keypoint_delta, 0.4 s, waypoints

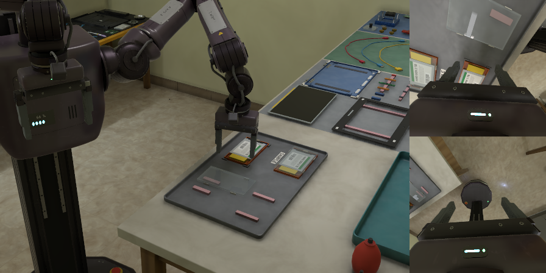R -282 476 879, 0 100 0, -86 0 -52, 110. L 92 733 1212, 0 100 0, -96 0 27, 83. Base. Camera 785, 0 49 87, 100 -1 0

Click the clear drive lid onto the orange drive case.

R500500500 L490500461499499435495501561 B500500500
